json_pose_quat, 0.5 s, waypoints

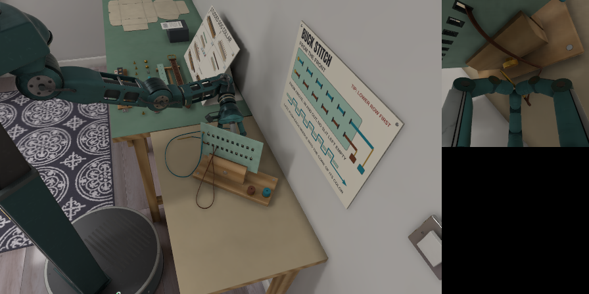R 455 -383 72, -41 -49 -77, 57 52 -63, 3, tips 0 -13 135, 8 5 136, -7 4 136. Base. Camera -194 -753 889, 56 37 -74, 59 -81 4
{"arm": {"position": [0.455, -0.383, 0.072], "rotation": [0.097, -0.368, -0.866, 0.323], "gripper": 0.003, "thumb": [0.000, -0.013, 0.135], "index": [0.008, 0.005, 0.136], "middle": [-0.007, 0.004, 0.136]}, "base": [0.000, 0.000, 0.000]}

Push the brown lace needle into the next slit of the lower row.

{"arm": {"position": [0.496, -0.395, 0.046], "rotation": [-0.099, -0.560, -0.794, 0.213], "gripper": 0.000, "thumb": [0.000, -0.011, 0.134], "index": [0.003, 0.002, 0.133], "middle": [-0.002, 0.001, 0.133]}}
